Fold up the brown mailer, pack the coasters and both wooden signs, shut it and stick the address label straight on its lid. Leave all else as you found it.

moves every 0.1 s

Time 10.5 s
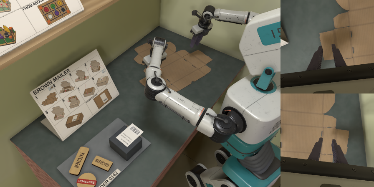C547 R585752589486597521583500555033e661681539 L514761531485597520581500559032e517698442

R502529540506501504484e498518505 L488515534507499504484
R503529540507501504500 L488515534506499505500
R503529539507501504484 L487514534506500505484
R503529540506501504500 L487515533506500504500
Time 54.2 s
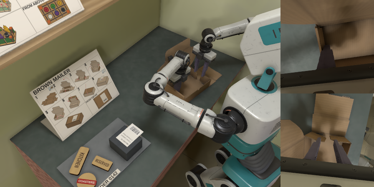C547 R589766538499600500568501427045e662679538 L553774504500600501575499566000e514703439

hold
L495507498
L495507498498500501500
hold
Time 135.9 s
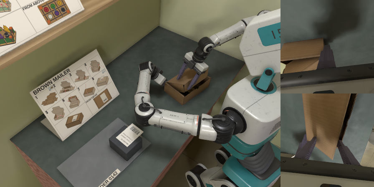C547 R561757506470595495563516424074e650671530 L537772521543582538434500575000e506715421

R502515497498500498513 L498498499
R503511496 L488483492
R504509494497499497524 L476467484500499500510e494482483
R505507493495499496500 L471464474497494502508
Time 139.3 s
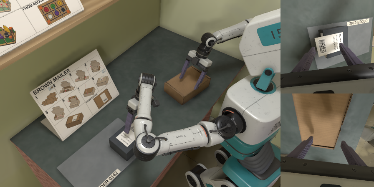C547 R568757509469592476565502424098e659679537 L492756430477594475437466430084e507700373

R519498528488500513500e551527519 L496517496
R519499528489500513500 L497513497
R518499528489500513500 L497512497
R518499528488500513500 L497511497
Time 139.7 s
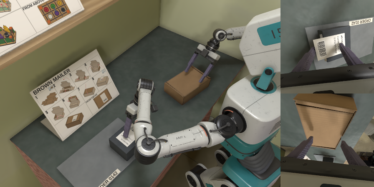C547 R577756522451578461565502424098e682692544 L491762428477594475437466431084e507702370

R519499529488500513500 L498501497
R519499528489500513500 L498491498
R518502527491500511500 L498487498
R517507524492500509500 L497488496
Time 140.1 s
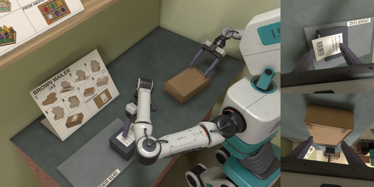C547 R585756534439561449565501424098e696706543 L490759427477594475437466431085e508702369

R513512516495500506500 L495489495
R509516509 L494490494
R504515504 L493491493
R501512501 L494493493500500500479
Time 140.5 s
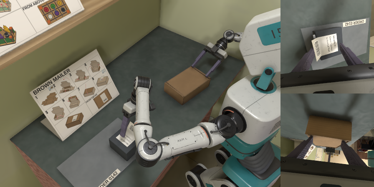C547 R588762538436557448565502424098e699711543 L488754424477594475437466430084e509702368

L498498499
R500505499 L504503505500500500460
L507504508499500500460
L507504508499500500460
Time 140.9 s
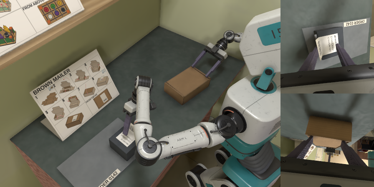C547 R588762538436556448564502423098e699712542 L489755426477594475437466430060e508702369

L507504508500500500461
L507505508500500500460
L507504508500500500460
L507503508500500500476
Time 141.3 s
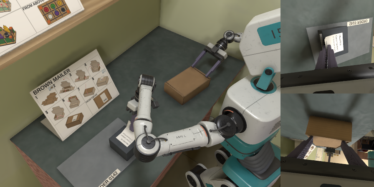C547 R588762538436556448564502423098e699712542 L492757429477594474437465430000e507701372

L505502506
hold
L498496499
L497492498
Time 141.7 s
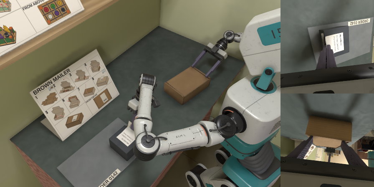C547 R588762538436556448564502423098e699712542 L493756430477594475437466430000e507701373

L497489497
L496489496
L496489496
L495489495
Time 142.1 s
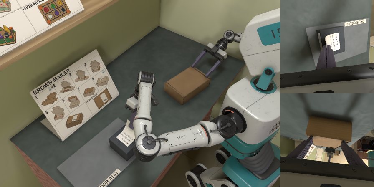C547 R588762538436556448564502423098e699712542 L491751428477594475437466430000e507700372

L494490494501500499500
L493490493
L492489493501500499500e504495491
Re497497501 L492488492502500498500e505493490
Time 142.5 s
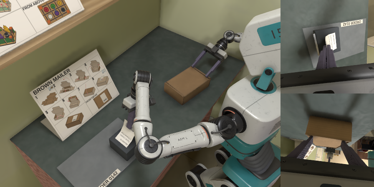C547 R588762538436556448564502423098e699712542 L488746425479595477436468430000e508699369

L492487491e505494490
L491488491501500499500e505493491
L490487491e505492492
L490486490e505490493
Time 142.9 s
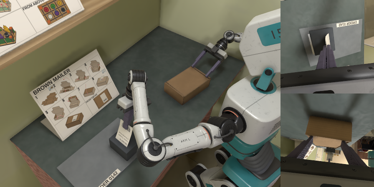C547 R588762538436556448564502423098e699711543 L485741422480596479436471429000e511696365

L490484489500500500500e506488492
L490482490501500499500e506488493
L492477492502500498500e506486495
L494475494502500497500e507482496
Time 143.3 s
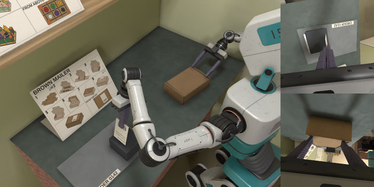C547 R588762538436556448564502423098e699711543 L481731417482597481435474429000e513691362

L497483497502500498500e505488497
hold
hold
hold
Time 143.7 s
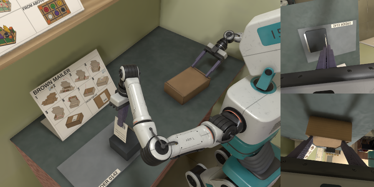C547 R588762538436556448564502423098e699711543 L480728416484597482435476428000e515688361

L515501522499509501500e497495509
L530503542499518500500e493490520
L536503550500520500500e492488526
L537503550501520500500e494485528
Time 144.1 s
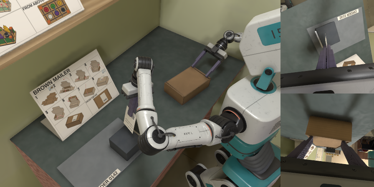C547 R588763538436556448564502423098e699711543 L492729433479597486419475446000e512684369

L537504550501521499500
L537504551500521499500
L537503551501521499500
L538503551501521499500e504477538
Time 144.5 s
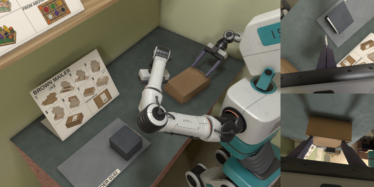C547 R588763538436556448564502423098e699711543 L509731455476597493407475474000e512675384

L538503550501521499500e507478540
L538503550501521499500e508482542
L537503551501521499500e510486544
L537503551501521499500e512489545
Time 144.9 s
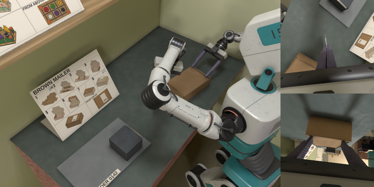C547 R588763538436556448564502423098e699711543 L525732477475597500403475505000e515666403

L538503551501521499500e514493545
L538503551501521500500e516495545
L538503551501521500500e518498545
L538503551501521499500e520501543
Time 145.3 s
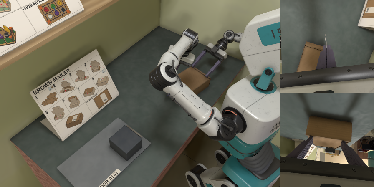C547 R588763538436556448564502423098e699711543 L542733498477597508409476535000e522663424

L538503551501521499500e522504542
L537503550501521500500e523506541
L534504546501519500500e523507537
L530504541501516500500
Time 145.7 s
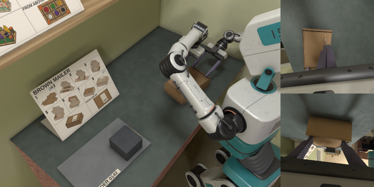C547 R588763538436556448564502423098e699711543 L557735519480597514423476560000e533666442

L525504534501513500500
L520505527501511499500
L517505523501510499500
L515505521501509500500
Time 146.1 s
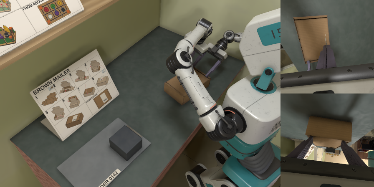C547 R588763538436556448564502423098e699711543 L566737530484597517434476571000e540670452

L509504513
L503501505501502500500
hold
L499500500
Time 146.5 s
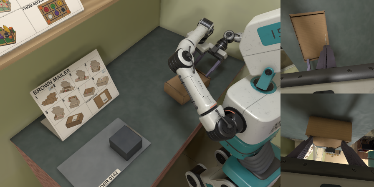C547 R588763538436556448564502423098e699711543 L568737533484597518437476574000e542671454

L499501500
L500507500
L500513500
L502514497498500498500
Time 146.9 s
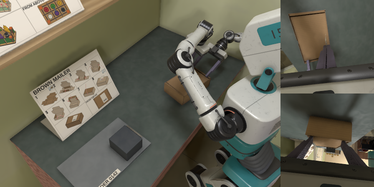C547 R588763538436556448564502423098e699711543 L568741532484597518437476574000e542672455

L505511493497500497500
L508509491496500496500
L509509489495500496500
L509512489494500496500
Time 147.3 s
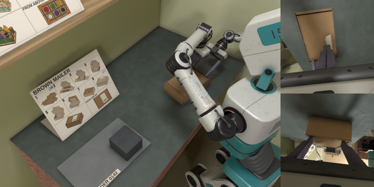C547 R588763538436556448564502423098e699711543 L571745528490599512436485575000e540674455

L510514488494500496500
L509516490495500496500
L507518492496500496500
L506519493497500497500
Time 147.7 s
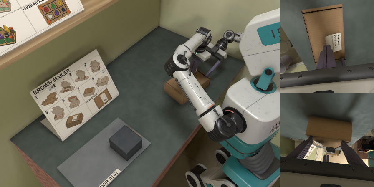C547 R588763538436556448564502423098e699711543 L575752524496600505435494576000e539678457

L505518494497500497500
L504516495497500497500
L502515497497500497500
L501513498
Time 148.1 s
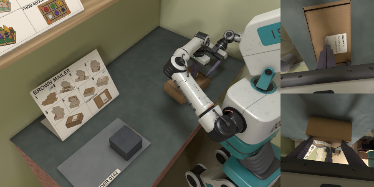C547 R588763538436556448564502423098e699711543 L577759522500600500435500576000e538683458

L500510499499500500500
L501506500e502499500
L500502501500500500540
L500500501500500500540
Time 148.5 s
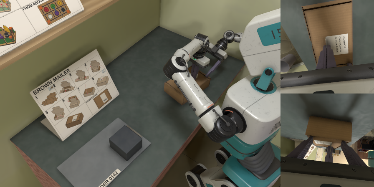C547 R588763538436556448564502423098e699711543 L577761522500600500435500576000e538683458

L500500500500500500540
L500500500500500500540
L500500500500500500540
L500500500500500500540
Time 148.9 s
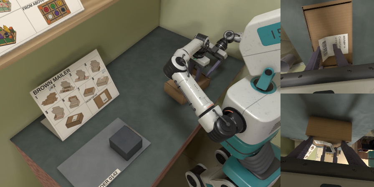C547 R588763538436556448564502423098e699711543 L577761522500600500435500576040e538683458

L500500500500500500540
L500500500500500500540
L499500500500500500533
hold
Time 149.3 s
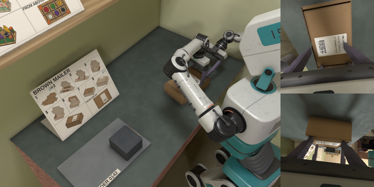C547 R588763538436556448564501423098e699711543 L577761521500600500435500576113e538683458

hold
hold
L498500503501500500463
L495500506501499501500
L494503507501499501500
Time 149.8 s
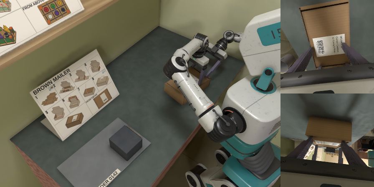C547 R588763538436556447564501423098e699711543 L576761523499600501434499575103e538683458

L495507506501500501500
L496508504
L498508502
L500508501
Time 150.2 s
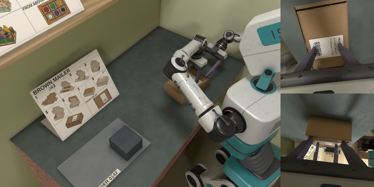C547 R588763538436556447564501423098e699711543 L574765524498600502434497575075e538685459

L500507500
hold
L500505500
L498497502
L495488505
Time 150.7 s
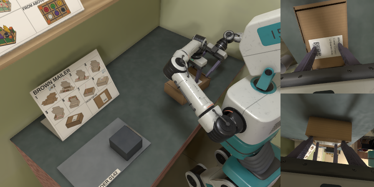C547 R588763538436556447564501423098e699711543 L573764525498600502434497575076e538685459

L488488514
L483495521
L484505519
L489510513
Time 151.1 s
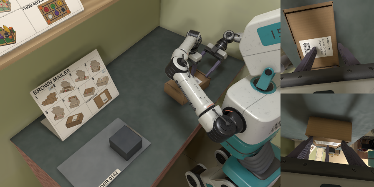C547 R588763538436556447564501423098e699711543 L568762532498600502434498575076e541687461

L494511507
L498509502
L500505501
hold
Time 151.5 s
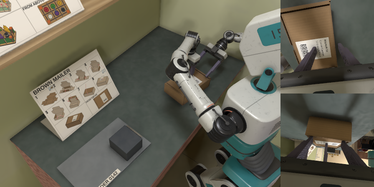C547 R588763538436556448564501423098e699711543 L566764533499600502434498575076e541689462

hold
R502485503503499497500 L499486499
R505469506505499494500 L497468496501499501509
R510469510507500492500 L491461486501499500500
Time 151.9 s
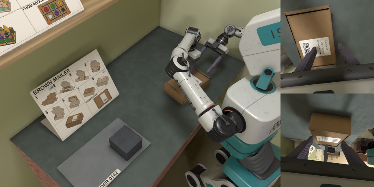C547 R590754540440563450565501424098e699707543 L565756532498600502434497575076e541686461

R515484514510500488500 L486468475500500500517
R516492517511500486500 L482474470499501500500
R516494517511499486500 L481476468499501499509e477482471
R517494517511499487500e491477499 L481477467499500499500
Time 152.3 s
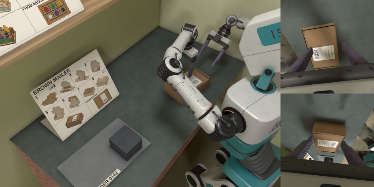C547 R597750547455580462565501424098e697698542 L558744518499600502435498576102e531677449

R517493518510500487500 L480478466498500499508
R517493518511500486500 L480478466
R516494517510500487500 L482480469
R509495510506500492500 L489488481
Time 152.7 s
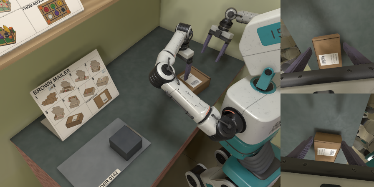C547 R603748554469591474565500424098e693689542 L550736506500600501435499576110e522673435

R503499503
L500500500
hold
hold
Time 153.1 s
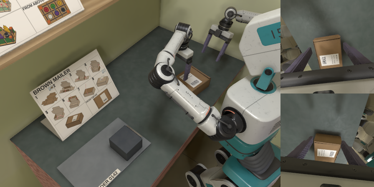C547 R604747555472593475565500424098e692689541 L549734504500600500435500576110e522672434

R500500500
hold
hold
hold
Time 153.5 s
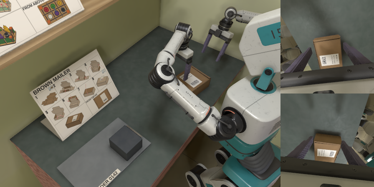C547 R604747555472593475565500424098e692689541 L549734504500600500435500576110e522672434

hold
hold
hold
hold
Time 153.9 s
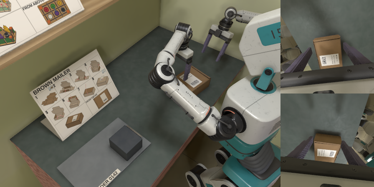C547 R604747555472593475565500424098e692689541 L549734504500600500435500576110e522672434

done
